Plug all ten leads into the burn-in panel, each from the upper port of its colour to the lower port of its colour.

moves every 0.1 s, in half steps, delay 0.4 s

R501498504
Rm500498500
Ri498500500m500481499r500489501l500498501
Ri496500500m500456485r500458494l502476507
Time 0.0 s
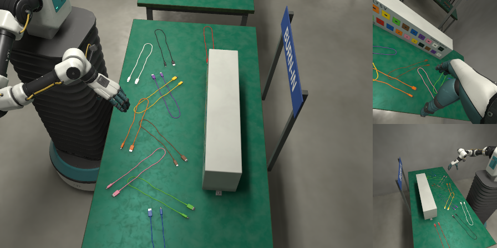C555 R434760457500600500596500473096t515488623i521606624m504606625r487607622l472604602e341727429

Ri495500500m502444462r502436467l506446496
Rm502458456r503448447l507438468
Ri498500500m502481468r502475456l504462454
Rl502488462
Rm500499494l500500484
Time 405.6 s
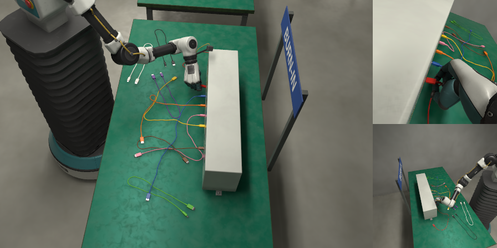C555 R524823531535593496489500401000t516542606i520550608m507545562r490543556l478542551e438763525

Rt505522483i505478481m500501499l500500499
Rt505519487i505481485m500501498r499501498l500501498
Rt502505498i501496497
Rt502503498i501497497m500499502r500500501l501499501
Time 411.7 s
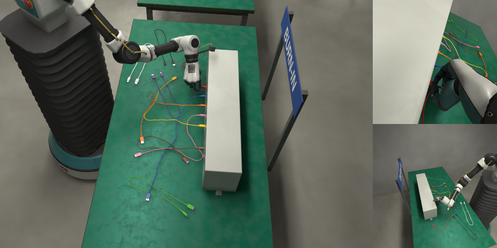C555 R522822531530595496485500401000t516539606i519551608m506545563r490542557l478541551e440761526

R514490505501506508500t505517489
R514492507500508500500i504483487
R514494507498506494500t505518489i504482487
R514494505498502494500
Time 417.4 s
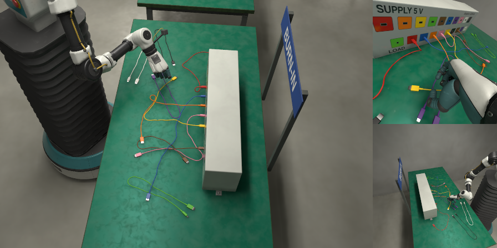C555 R482816546527595514546500411015t517526606i517569608m506544574r490540566l479539559e402766505

hold
hold
hold
hold
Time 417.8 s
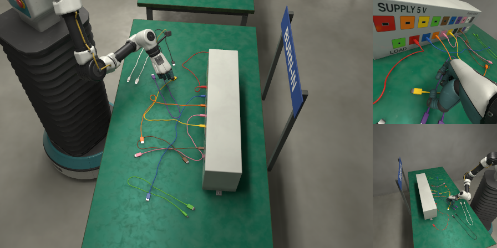C555 R485817546526596514546500411015t517526606i517569608m506544574r490540566l479539559e403766505

hold
R498504502500490500500
R498514502500480500500
R500522500500470500500
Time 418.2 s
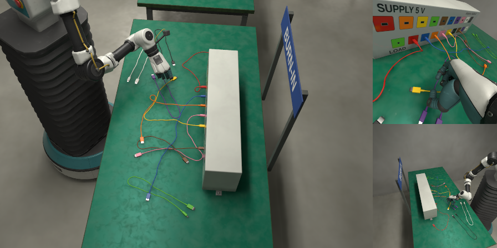C555 R484817546526596514546500411015t517526606i517569608m506544574r490540566l479539559e403766505

R502526500500466500500
R502524500500468500500
R500516500500476500500
R500506502
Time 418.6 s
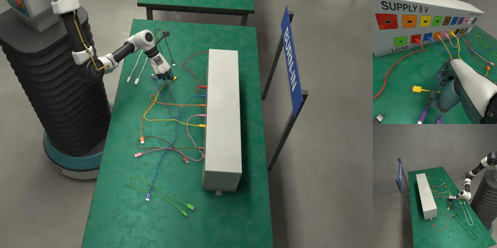C555 R484818546525596515552500415015t517526606i517569608m506544574r490540566l479539559e402766503

R498500502500496500500
hold
hold
hold
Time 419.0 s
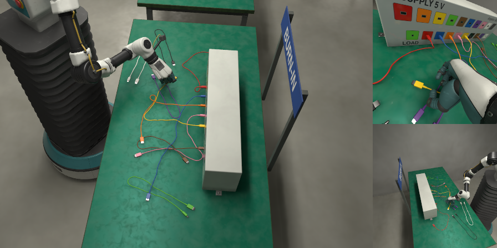C555 R484823546521596520569500428015t517526606i517569608m506544574r490540566l479539559e401763498

hold
R500498504
R502500504
R502500504
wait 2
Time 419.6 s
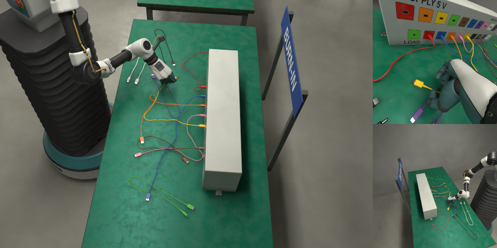C555 R484824546521596521570500429015t517526606i517569608m506544574r490540566l479539559e401763498

hold
R513512515500498500500
R526526528500496500500
R528534532
R521532525500496498500
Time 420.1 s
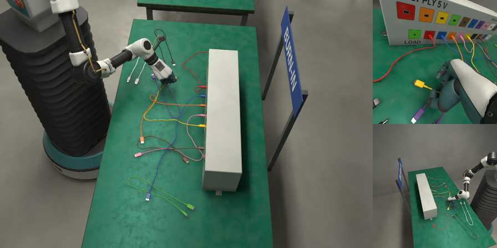C555 R485824547521596521570500429015t517526606i517569608m506544574r490540566l479539559e401763498

R509530515
R504524506
R498514500
Rt500499501
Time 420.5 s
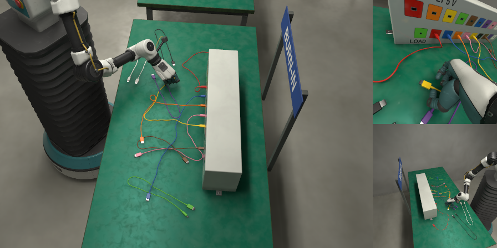C555 R489829550520596521571500430015t517526606i517569608m506544574r490540566l479539559e402767505

Ri500500501
hold
R498508500t500499502
Rt500504502i500496501
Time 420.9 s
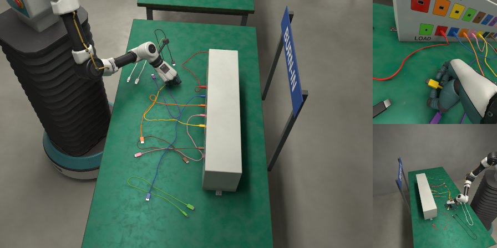C555 R490833552521595522572500431015t517526605i517568607m506544574r490540566l479539559e401768509

Rt500504501
Ri500496501
Ri500495500
Rt500503501
Rt500499501i501495501
Rt500498501i501496501
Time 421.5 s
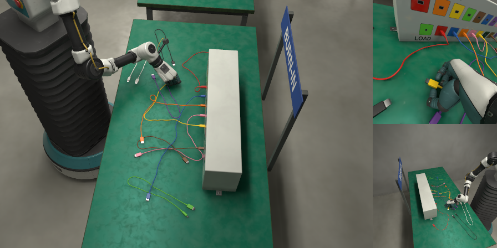C555 R490833552521595522573500431014t517527606i517567607m506544574r490540566l479539559e401768509

Ri500496501
Rt499498501i500496501
Ri500496501
Ri500496501
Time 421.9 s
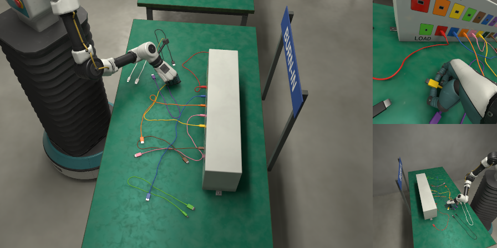C555 R490833552521595522572500431009t518529606i518561607m506544574r490540566l479539559e401768509

Ri500495500
Rt500500501i499500500
Rt500508498i501494496m500500498r500500499l500500499
Rt501515495i503488492m500500497r500500497l500500497
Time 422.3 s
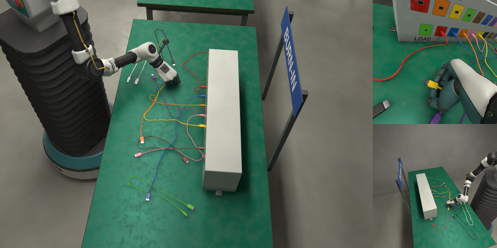C555 R490833552521595522572499431008t518527606i519557608m506544574r490540566l479539559e401768509

Rt502519492i504482489m500500497
R500500498i504481487m500500497r500500497
R500486498t501518490i505479487m500500497r500500497l501501498
R502468494498506502500m500500497l501501498
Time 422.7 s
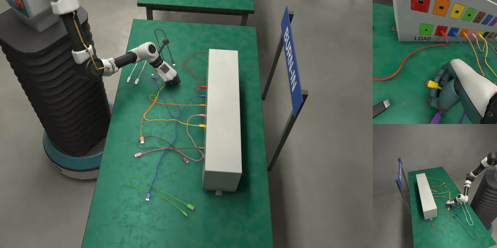C555 R490833552521595522573500431006t518530605i519557607m507544573r490540565l479539559e401768509

R509446490500512500500t500516490i504480487m500500497r500500497l501501498
R517444479500522500500t500512493i504484490m500500497r500500497l500500498
R526452467500532500500t499507495i503488493m500500497l500500498
R532462462498538500500t499506495m500500497r500501497l500500498
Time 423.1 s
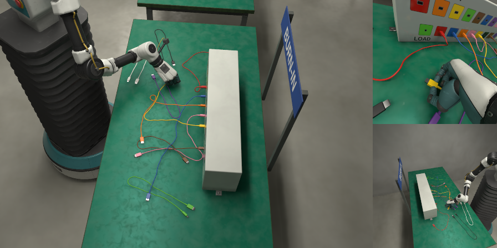C555 R490832552521595522572500431004t519532607i518557608m507544569r490540561l479540556e402768508

R534464458498540500500m500500497l500501498
R537466456498540502500m500501498
R536466458500540502500
R534466458500542500500t503507495i493489492m500501499r499501499l500501499
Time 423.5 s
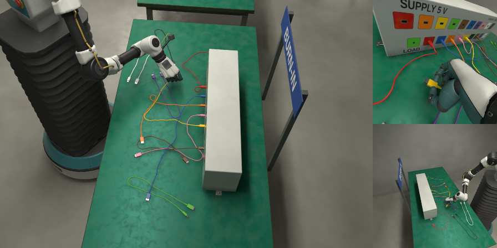C555 R494822546524595518559500419004t518532607i523557609m507544566r490540559l479540553e407765504

R534464458498542500500
R534464458498540500500t504507495i493488492r499502499
R534466458498540502500
R530470462500536502500
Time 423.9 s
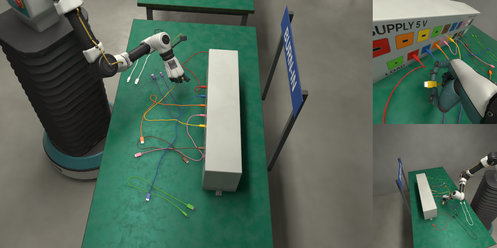C555 R502816537527596511534501406003t516532607i528556609m507545563r490541557l479541551e417760504

R524474471500528500500t504507494
R513482483500518500500
R504490492
hold
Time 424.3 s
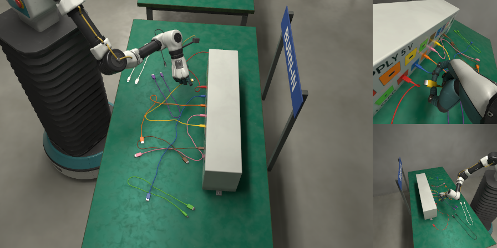C555 R508810529529596503509500400004t517532608i524557609m507545563r490543556l478542551e427755505

hold
hold
hold
hold
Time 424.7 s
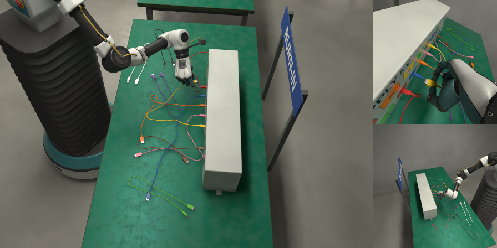C555 R512807524528596499495501400004t520532607i523558609m507545563r490543556l478542551e432753507

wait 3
R508496500498504496500
R520494499498508492500
R528494502501510490500
R530494502501510490500
R528494502501510490500
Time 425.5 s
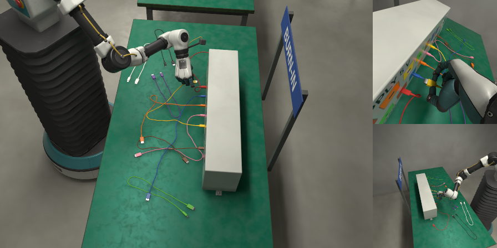C555 R512807524528596499495500400005t520532607i523558609m507545563r490543556l478542551e432753507

R526492499499508490500
R520494499500506494500
R514496501500504496500
R510496501
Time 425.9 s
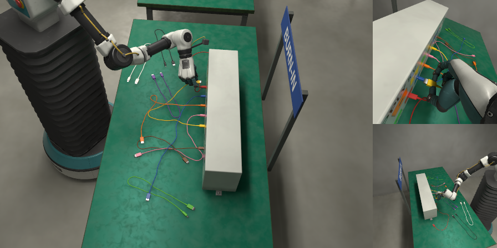C555 R517806524534594497489501401005t520532607i523558609m507545563r490543556l478542551e433754512

R506496500
hold
hold
R500496502
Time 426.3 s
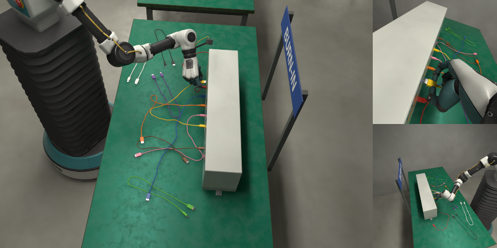C555 R522806523538593495485501401005t520532607i523558609m507545563r490543556l478542551e435754516

hold
hold
Rt502508495i498485491
Rt502509494i498484489
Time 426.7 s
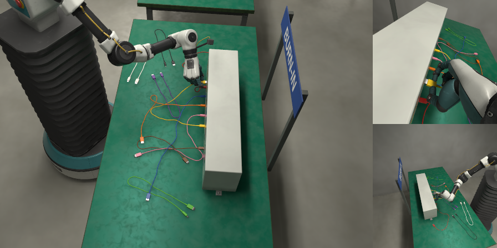C555 R523806523538592495484501401005t520532607i523558610m507545563r490543556l478542551e436755517

Rt502508495i499486491
hold
Rt502510494i502485491
Rt500509495i503488493
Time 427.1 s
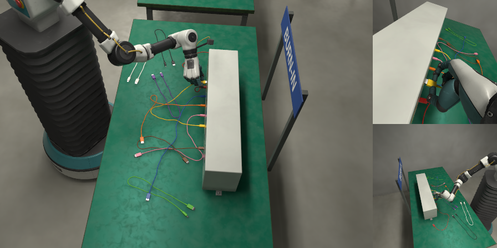C555 R523806523538592495484501401004t520532607i522558609m507545563r490543556l478542551e436755517

Rt499507496i502489494
hold
Rt499509494i501486491
Rt498507496i502489494
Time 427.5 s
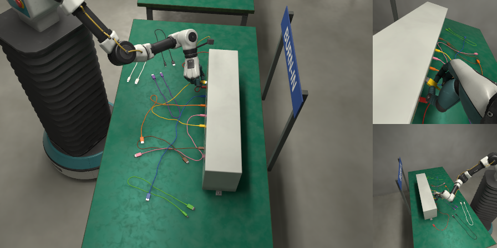C555 R523806523538592495484501401004t522532607i518557609m507545563r490543556l478542551e436755517

hold
R498494502500500504500i502489493
R500492500501500514500
R500490500501500522500
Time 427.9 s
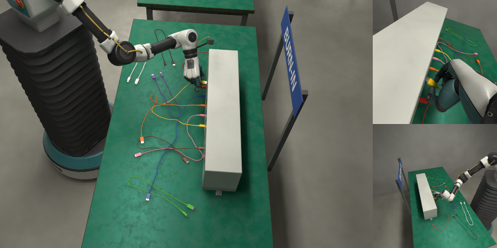C555 R523806523538592495484501401004t522532607i518557609m507545563r490543556l478542551e436755517

R500488500501500526500
R500488502501500526500t499509494i502486491
R502490502501502522500t499507496i502488493
R502492502505502516500t500509494i502486491
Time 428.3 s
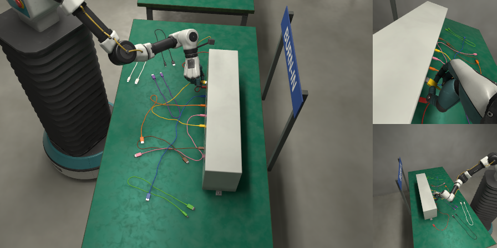C555 R523806523535594495484501401004t521532607i519557609m507545563r490543556l478542551e437754518

R502494500510500509500t501511493i501484489
R502494500504500504500t501513492i501482487
R500496500488500501500t501511493i502484490
R500496500486500501500t502513491i504483488
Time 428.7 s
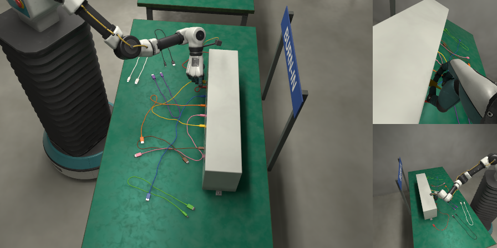C555 R523804523518598496484499401004t520532607i521558609m507545563r490543556l478542551e441752524

R502496500496500500500t502515490i504481487
R502494498504502498500t502517489i504479485
R502494498504502498500t502518488i505479484
hold
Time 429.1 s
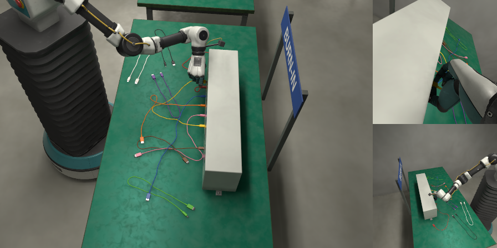C555 R523804523513599497484499401005t519532607i519557609m507545563r490543556l478542551e443751527

hold
hold
hold
R500494496500494498500
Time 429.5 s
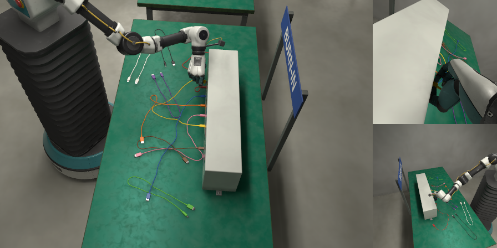C555 R523804523513599496483498401004t519532607i518557609m507545563r490543556l478542551e443751528

R500494496498486500500
R500494496498484498500
R502494496500486496500
R502494494506490496500
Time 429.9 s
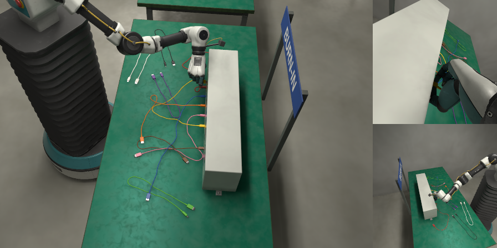C555 R523804524513599496483498401004t519532607i518557609m507545563r490543556l478542551e443751528

R504494496508496498500
R504494498496498500500
R506494500484500499500
R506494500490500499500
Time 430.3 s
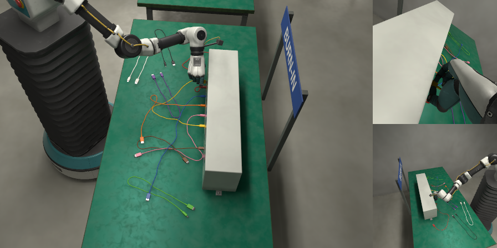C555 R523804523514599497493498400004t519532607i518557609m507545563r490543556l478542551e442752524

R506494498502500498500
R506494498506500498500
R504494498504502498500
hold
